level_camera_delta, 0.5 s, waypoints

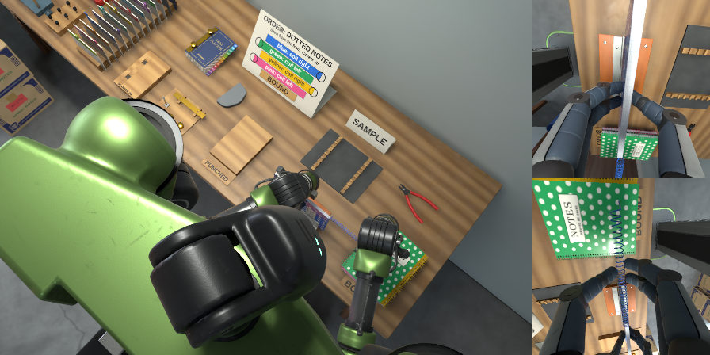R 259 1164 233, -8 99 -11, -65 -14 -74, 8, tips 0 -13 145, 12 12 147, -12 12 146. L 89 1200 375, 1 100 -1, 68 0 74, 2, tips 0 15 144, 12 -4 145, -12 -4 145. Base. Camera 1336, -1 94 35, 100 1 0

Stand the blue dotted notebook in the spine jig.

R500501502463502531492t500507497i500495499m500495498 L500500500501500501498t500480490i500513494m500514493 B500500500
